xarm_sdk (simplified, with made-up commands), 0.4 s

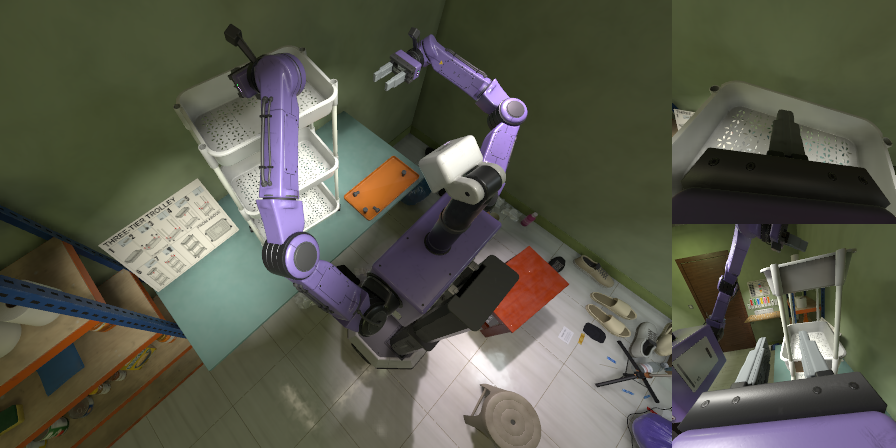R 503 -280 606, 6 100 0, 100 -6 3, 42. L 627 117 779, 89 0 -45, 0 -100 0, 0. Base. Camera 10 379 1259, 33 -29 -90, -70 -72 -2
right.set_servo_cartesian([502.6, -280.3, 605.5, 96.9, -88.2, 169.8])
right.set_gripper_position(379)
left.set_servo_cartesian([627.1, 117.5, 779.1, -179.9, -63.1, 0.0])
left.set_gripper_position(0)
base.move(0.0, 0.0, 0.0)

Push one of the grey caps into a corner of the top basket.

right.set_servo_cartesian([476.6, -325.0, 494.4, 112.6, -88.5, 148.4])
left.set_servo_cartesian([627.0, 117.1, 779.2, -179.8, -63.1, -0.1])
